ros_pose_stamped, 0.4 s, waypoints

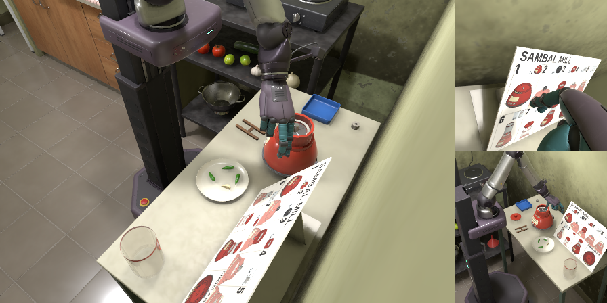R 508 -74 237, -3 -2 -100, 72 -69 0, 96, tips 15 -12 123, 24 105 124, 7 106 126, -10 41 66, -22 40 59. Base. Camera 738 -569 803, -40 51 -77, 79 62 0
pose: {position: {x: 0.5082, y: -0.0743, z: 0.2375}, orientation: {x: 0.920, y: 0.391, z: -0.017, w: 0.006}}
gripper: {position: 0.0960}
thumb: {thumb_x: 0.0154, thumb_y: -0.0120, thumb_z: 0.1231}
index: {index_x: 0.0241, index_y: 0.1054, index_z: 0.1245}
middle: {middle_x: 0.0065, middle_y: 0.1061, middle_z: 0.1256}
ring: {ring_x: -0.0096, ring_y: 0.0406, ring_z: 0.0656}
little: {little_x: -0.0218, little_y: 0.0397, little_z: 0.0588}
base: {forward: 0.0000, left: 0.0000, turn_left: 0.000}

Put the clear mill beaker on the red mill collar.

pose: {position: {x: 0.4852, y: -0.2401, z: 0.2629}, orientation: {x: 0.882, y: 0.472, z: -0.008, w: 0.005}}
thumb: {thumb_x: 0.0154, thumb_y: -0.0121, thumb_z: 0.1233}
index: {index_x: 0.0240, index_y: 0.1055, index_z: 0.1245}
middle: {middle_x: 0.0066, middle_y: 0.1063, middle_z: 0.1256}
ring: {ring_x: -0.0097, ring_y: 0.0406, ring_z: 0.0657}
little: {little_x: -0.0208, little_y: 0.0387, little_z: 0.0598}
base: {forward: 0.0000, left: 0.0001, turn_left: 0.000}
